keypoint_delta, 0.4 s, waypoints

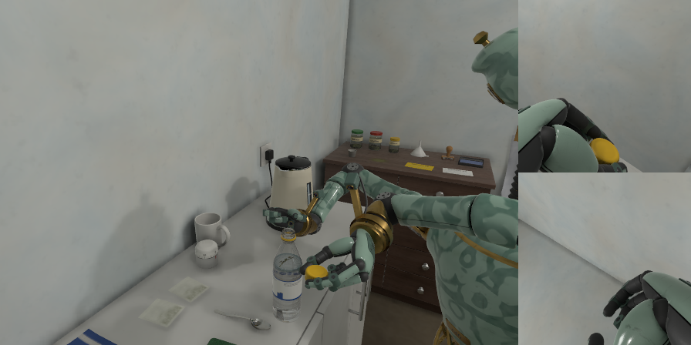R 55 309 588, 12 -44 -89, -99 -16 -5, 13, tips 14 21 90, 14 57 92, 6 37 62. L 68 291 374, -94 30 -17, -18 0 98, 8, tips 13 -24 103, 13 -52 105, 6 -38 52. Camera 552, 0 34 94, 100 1 0

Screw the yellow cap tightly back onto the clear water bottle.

R509512547503537484463543484t499486503i499516504m500500500 L501500502501499491498499507t501484495i502514495m500501501
